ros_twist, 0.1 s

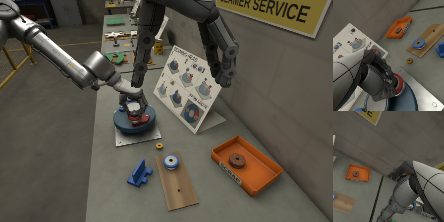R 602 115 1332, 0 0 -100, 100 0 0, 104, tips 9 -10 133, 25 112 135, 7 113 135, -11 113 131. L 475 492 988, 0 0 -100, -100 10 0, 30, tips 15 -26 134, 26 -72 135, 6 -72 135, -11 -47 60. Camera 566 -138 1457, 5 80 -60, 100 -8 -2

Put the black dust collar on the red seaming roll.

right_twist: {linear: {x: 0.000, y: 0.000, z: 0.000}, angular: {x: 0.00, y: 0.00, z: 0.00}}
right_gripper: {position: 0.104}
right_thumb: {thumb_x: 0.000, thumb_y: 0.000, thumb_z: 0.000}
right_index: {index_x: 0.000, index_y: 0.000, index_z: 0.000}
right_middle: {middle_x: 0.000, middle_y: 0.000, middle_z: 0.000}
right_ring: {ring_x: 0.000, ring_y: 0.000, ring_z: 0.000}
left_twist: {linear: {x: 0.000, y: 0.000, z: 0.000}, angular: {x: 0.00, y: 0.00, z: 0.00}}
left_gripper: {position: 0.029}
left_thumb: {thumb_x: 0.000, thumb_y: 0.000, thumb_z: 0.000}
left_index: {index_x: 0.000, index_y: 0.000, index_z: 0.000}
left_middle: {middle_x: 0.000, middle_y: 0.000, middle_z: 0.000}
left_ring: {ring_x: 0.000, ring_y: 0.000, ring_z: 0.000}
